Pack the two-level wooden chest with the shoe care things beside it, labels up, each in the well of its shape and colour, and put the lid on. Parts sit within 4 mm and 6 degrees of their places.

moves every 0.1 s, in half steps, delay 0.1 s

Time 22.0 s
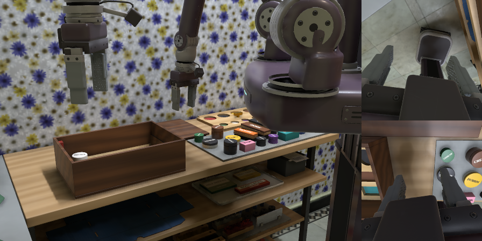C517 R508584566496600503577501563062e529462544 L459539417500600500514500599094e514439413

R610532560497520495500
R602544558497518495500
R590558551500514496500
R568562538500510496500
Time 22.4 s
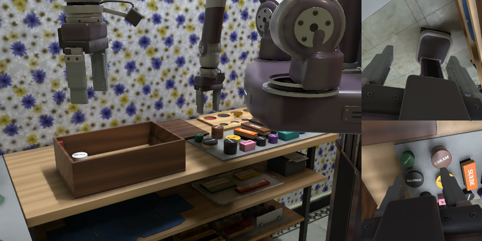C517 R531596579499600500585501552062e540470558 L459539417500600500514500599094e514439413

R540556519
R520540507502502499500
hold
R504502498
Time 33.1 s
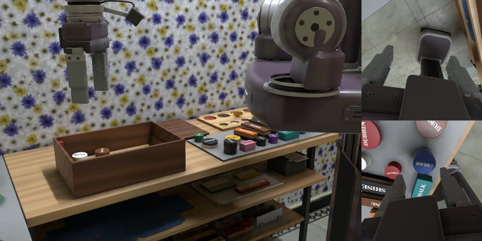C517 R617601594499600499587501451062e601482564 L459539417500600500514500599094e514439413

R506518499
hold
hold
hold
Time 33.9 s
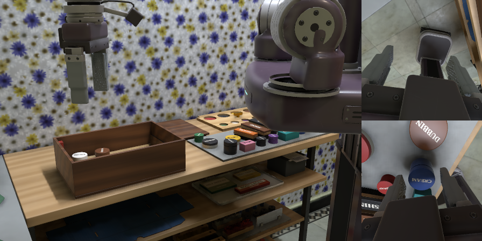C517 R618609594500600500587500451062e602490566 L459539417500600500514500599094e514439413

R499512498
hold
hold
R501498497502500499469
hold
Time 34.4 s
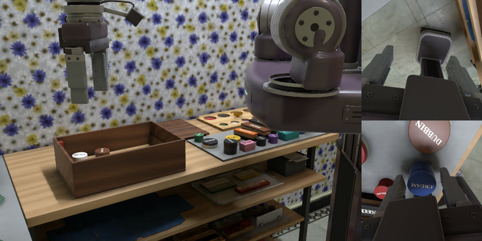C517 R618611594500600500587500451050e603492566 L459539417500600500514500599094e514439413

R499498498500500500500
hold
hold
hold
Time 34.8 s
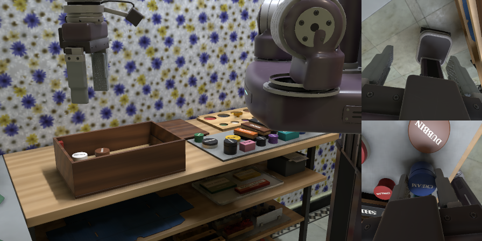C517 R618611594500600500587500451045e602492566 L459539417500600500514500599094e514439413

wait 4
R498476496
R490452494500498500500
R465436485500492500500
R436430474500486500500
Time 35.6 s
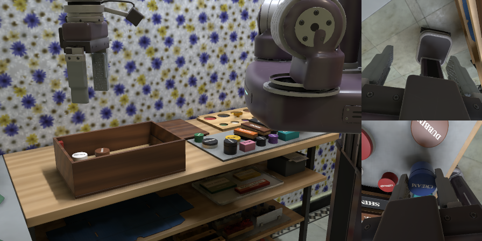C517 R615603593500600501588500453045e600483565 L459539417500600500514500599094e514439413

R407440464498480501500
R389454456498472501500
R381468453498468501500
R378476452499464503500
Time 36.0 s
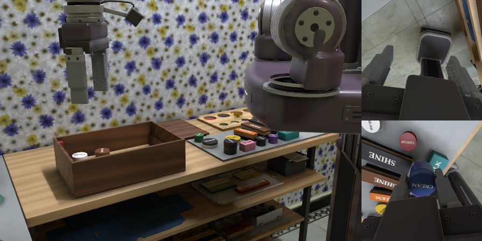C517 R589592583501600501596499474045e585470562 L459539417500600500514500599094e514439413

R377482451499460503500
R377484451499460503500
R377486451499458503500
R377486451498456501500
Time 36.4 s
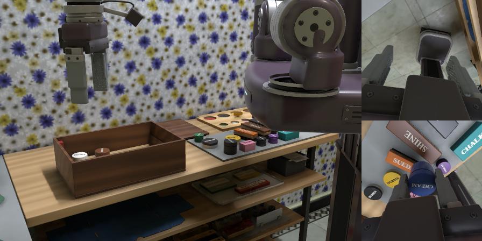C517 R565589574500600501600500500045e565464559 L459539417500600500514500599094e514439413

R376486452498454501500
R376484452501454502500
R377486451501452502500
R377486451499452503500
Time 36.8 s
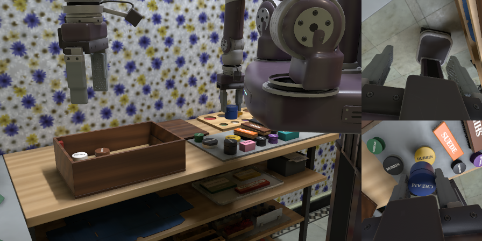C517 R538586564501600501594499535045e544461550 L459539417500600500514500599094e514439413

R375486450499454503500e419494448
R376486449499454503500e426498444
R376486452499452503500e434502445
R376486452496454502500
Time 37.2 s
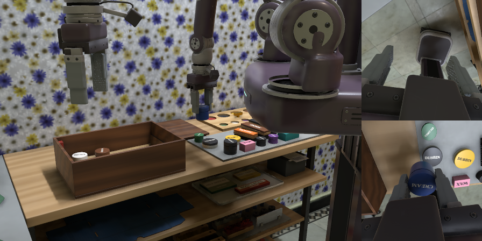C517 R508584552500600502573499568045e528460538 L459539417500600500514500599094e515440413

R376486452496456502500
R376486452499458503500
R376490452499460503500
R375496450499462503500
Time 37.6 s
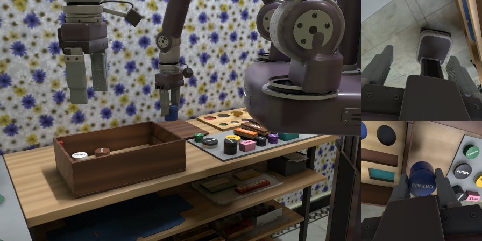C517 R484581543500600501552499585045e515463528 L459539417500600500514500599094e515440413

R376506452499464503500
R379520454499466503500
R394542460499474503500
R413562466499480503500
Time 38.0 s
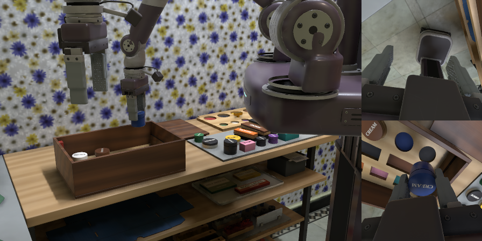C517 R459586534501600501531499595045e502476521 L458539417500600500514500599094e515440413

R447564479500488504500
R476554490500494504500
R494530497
hold
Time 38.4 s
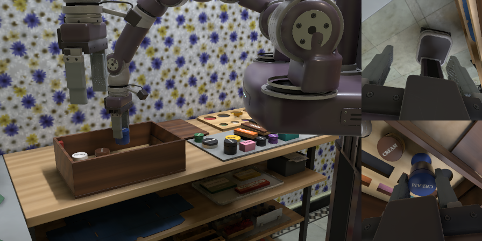C517 R451598531499600501525499597045e496487520 L459539417500600500514500599094e515440413

hold
hold
R502512499
R502528499
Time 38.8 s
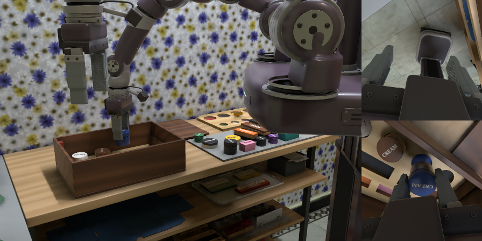C517 R452599531499600501525499597045e496489520 L459539417500600500514500599094e515440413

R502536499
R503538501
R503534501
R502528499
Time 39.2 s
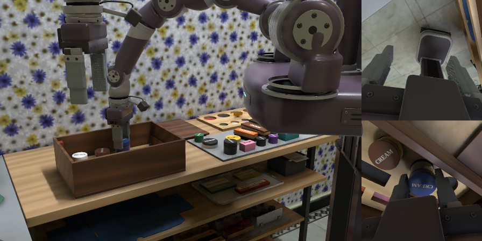C517 R452607531499600501525499597045e495496520 L458539417500600500514500599094e515440413

R502518499
R502510499
R502504499
hold
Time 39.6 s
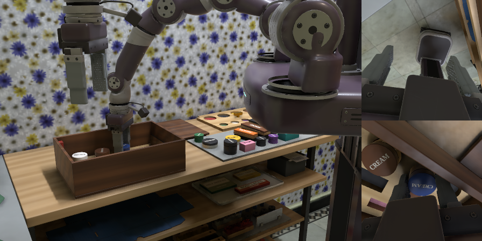C517 R451611531499600501525499597045e494498520 L459539417500600500514500599094e515440413

hold
R503500501500500500510
R503500501500500500508
hold
hold
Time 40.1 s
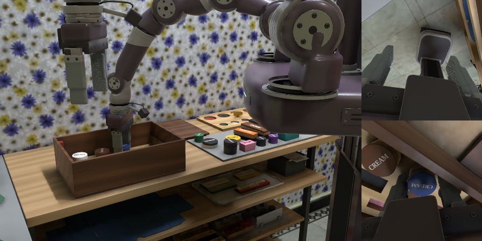C517 R452611531499600501525499597053e494499520 L459539417500600500514500599094e515440413

R502484499
R504460498
R510432501
R522406502
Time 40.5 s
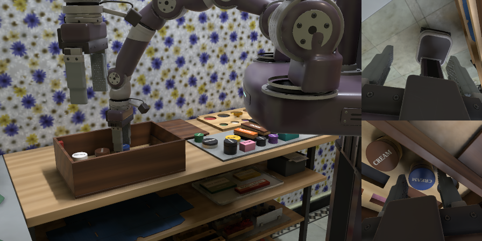C517 R452603531498600501525499597053e496491520 L458539417500600500514500599094e515440413

R541396505
R566398508
R590416510499500498509
R610442513
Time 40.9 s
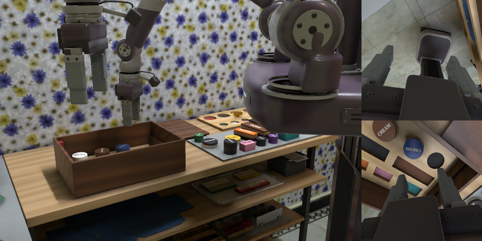C517 R468581533497600501525500597062e507469520 L459539417500600500514500599094e515440413

R622470515
R628490517
R629506516
R629516516500500496500
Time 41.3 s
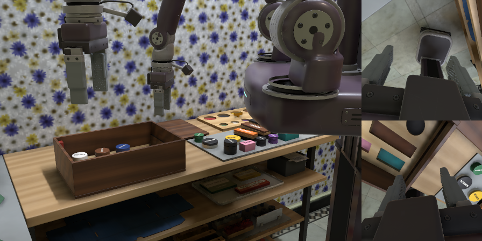C517 R492579536498600501525500597062e520459524 L459539417500600500514500599094e515440413

R628520514
R627524515
R626532513e545516541 Le500498500
R623540513e542528557
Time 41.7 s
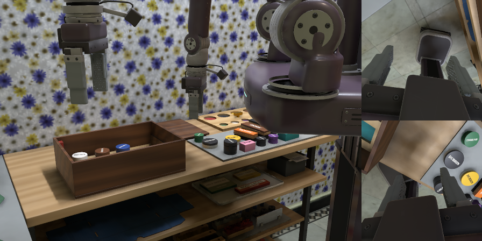C517 R519585540499600501525499597062e529459532 L459539417500600500514500599094e515440413

R613548511498500496500e537542571
R598556513
R576562506
R545556503
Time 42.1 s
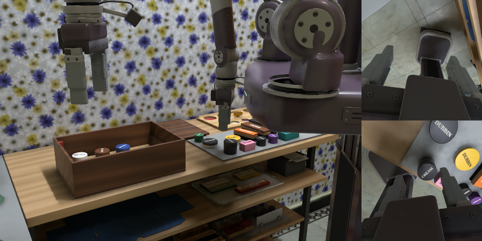C517 R540598542500600499525501597062e537471548 L459539417500600500514500599094e514440413

R521538500
R506516499
hold
hold
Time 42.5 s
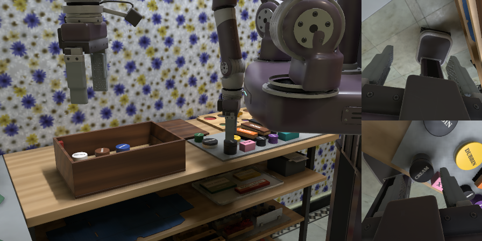C517 R542603543500600500525500597062e537477550 L458539417500600500514500599094e514440413

hold
hold
hold
R504500500
hold
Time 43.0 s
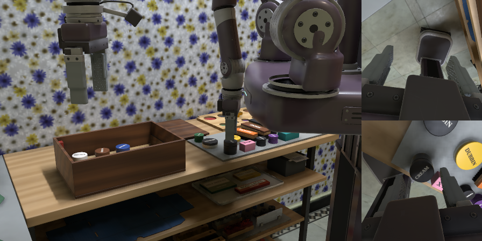C517 R542603543500600500525500597062e537477551 L459539417500600500514500599094e514440413

hold
hold
R500516500
R498532501
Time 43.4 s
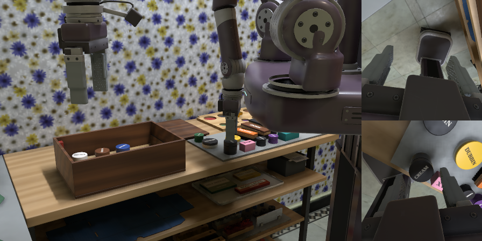C517 R542605543501600500525500597062e537478551 L459539417500600500514500599094e514439413

R496534502
R498528501
R502518499
R504508498
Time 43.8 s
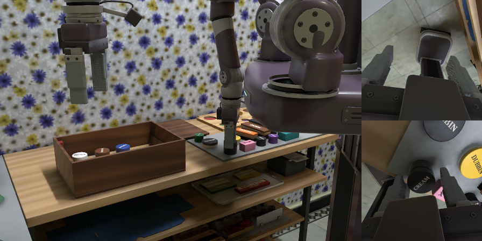C517 R542611543501600500525500597062e535485553 L458539417500600500514500599094e514439413

R504502498
R502500499
hold
R500498500500500500469
hold
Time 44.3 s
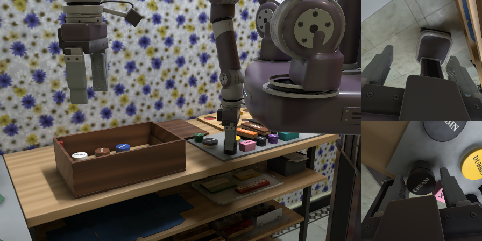C517 R542612543501600500525500597062e535486553 L459539417500600500514500599094e514440413

hold
hold
hold
hold
R501480497
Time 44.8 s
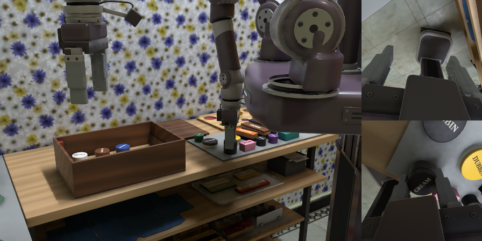C517 R542611543501600500525500597045e535486553 L459539417500600500514500599094e514440413

R496458497
R478436498
R453424498
R425426496
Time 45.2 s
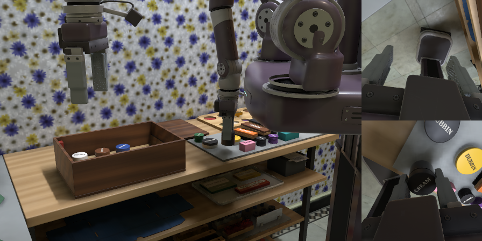C517 R536599543501600501525499597045e533472546 L459539417500600500514500599094e514440413

R405436493
R392446495499500503500
R387452498
R384456497
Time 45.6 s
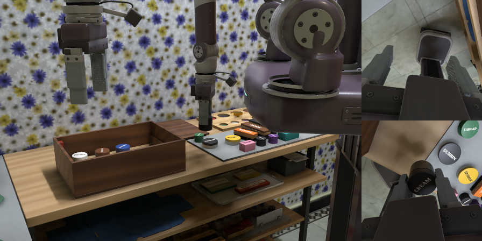C517 R514587541500600500525500597045e524461534 L458539417500600500514500599094e514440413

R382462496
R380472493
R378482494
R381500494
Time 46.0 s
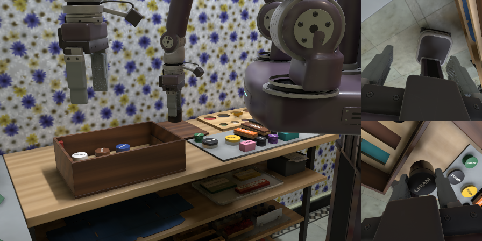C517 R485581540501600501525499597045e516461527 L459539417500600500514500599094e515439413

R390522494
R416548496
R442566498
R467564498
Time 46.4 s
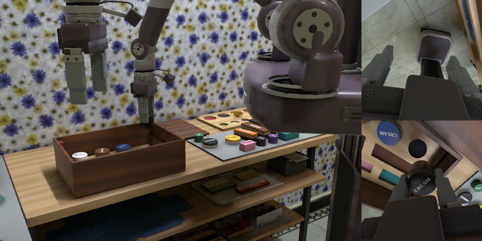C517 R469591540501600500525500597045e504475526 L458539417500600500514500599094e515439413

R488552500
R499528498
R502508499
hold
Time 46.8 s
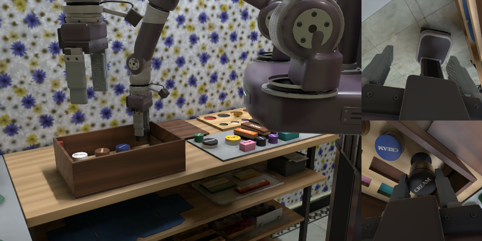C517 R467598540500600500525500597045e502481527 L459539417500600500514500599094e515439413

R502498499
R502500499
R502514499
R500528500
R500536500501500502500
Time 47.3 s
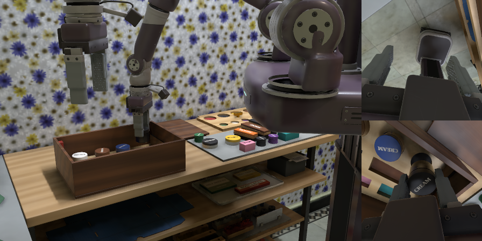C517 R467601540500600500525500597045e501484527 L459539417500600500514500599094e515439413

R502538499
R504534498
R502528499
R502520499
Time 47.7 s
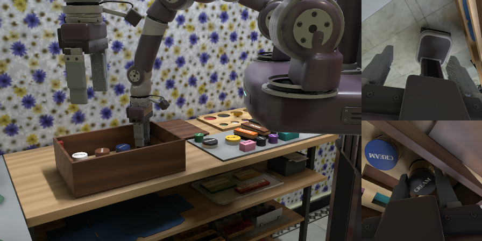C517 R467609539499600501525500597045e499491528 L459539417500600500514500599094e515439413

R502512499
hold
hold
hold
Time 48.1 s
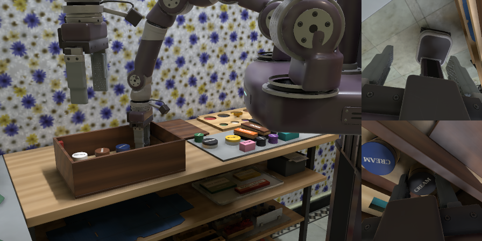C517 R467611539499600501525500597045e499492528 L459539417500600500514500599094e515439413

R500502500500500500510
R502502499500500500508
hold
hold
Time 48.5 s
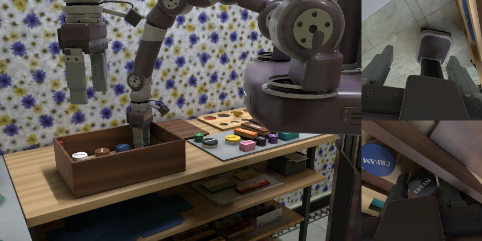C517 R467611539500600501525500597053e499493528 L458539417500600500514500599094e515439413

R502492499
R502472499
R503448501
R506418503
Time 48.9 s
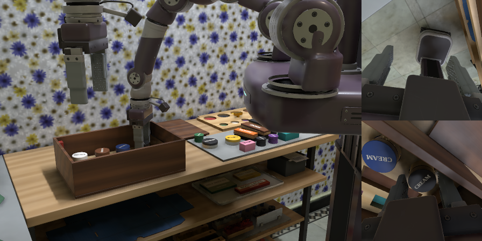C517 R468604540499600501525500597053e500487527 L458539417500600500514500599094e515439413

R515396506500502500500
R536392517500506500500
R560400531500508500500
R583424544499510498500
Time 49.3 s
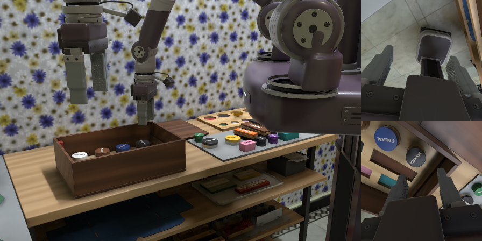C517 R475584543498600501528500596053e510467528 L459539417500600500514500599094e515439413

R601450552499514498497
R609474557499518498500
R614490559501520497500
R614502559501522497500
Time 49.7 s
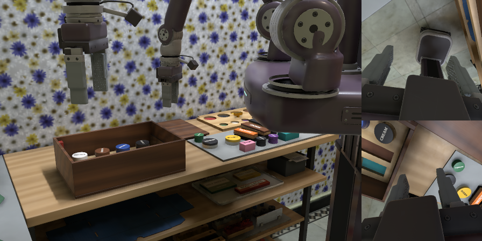C517 R497577555498600500540500592050e524458536 L459539417500600500514500599094e515439413

R616510558501522497500
R616514558501522497500
R616514558501522497500
R614514559501524497500
